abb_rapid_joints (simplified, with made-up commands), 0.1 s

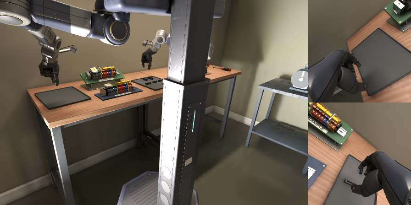R joints 73 66 -90 124 41 -77 49, 439 -232 962, 3 0 -100, 100 0 3, 28, tips 15 17 124, 15 77 125, 6 44 74, -10 40 66, -21 39 60. L joints 85 101 -111 112 66 -35 43, 445 356 949, 1 0 -100, -100 0 -1, 28, tips 15 -17 125, 15 -77 125, 6 -43 74, -10 -40 66, -21 -39 59. Torso joints 592. Base. Camera -579 570 1235, 70 -60 -39, -65 -76 3
T_ROB_R: MoveAbsJ [73.0,65.8,-89.6,124.2,41.0,-77.4,48.5], v10, fine, tool0;
T_ROB_R: g_MoveTo 28.1;
T_ROB_R: Set_thumb [15.0,17.1,124.4];
T_ROB_R: Set_index [15.0,76.8,125.3];
T_ROB_R: Set_middle [6.4,43.6,74.0];
T_ROB_R: Set_ring [-10.1,40.4,66.3];
T_ROB_R: Set_little [-21.4,39.0,59.7];
T_ROB_L: MoveAbsJ [85.0,100.7,-110.9,112.3,65.7,-35.0,42.6], v10, fine, tool0;
T_ROB_L: g_MoveTo 28.3;
T_ROB_L: Set_thumb [14.9,-16.8,124.5];
T_ROB_L: Set_index [14.8,-76.9,125.5];
T_ROB_L: Set_middle [6.1,-43.4,73.8];
T_ROB_L: Set_ring [-9.6,-40.2,65.6];
T_ROB_L: Set_little [-21.3,-39.3,59.1];
Set_torso [591.8];
Set_base [0.0,0.0,0.0];

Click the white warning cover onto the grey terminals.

T_ROB_R: MoveAbsJ [73.3,65.3,-90.3,124.0,40.2,-76.9,48.4], v40, fine, tool0;
T_ROB_R: g_MoveTo 27.9;
T_ROB_R: Set_thumb [15.1,16.9,124.9];
T_ROB_R: Set_index [15.0,76.9,125.3];
T_ROB_R: Set_middle [6.4,43.7,74.1];
T_ROB_R: Set_ring [-9.9,40.6,66.0];
T_ROB_R: Set_little [-21.0,38.9,59.3];
T_ROB_L: g_MoveTo 28.4;
T_ROB_L: Set_thumb [14.7,-16.2,124.0];
T_ROB_L: Set_index [14.7,-76.6,125.5];
T_ROB_L: Set_middle [5.8,-43.5,74.0];
T_ROB_L: Set_ring [-9.6,-40.2,65.7];
T_ROB_L: Set_little [-21.3,-39.7,59.2];
Set_base [0.0,0.1,0.0];
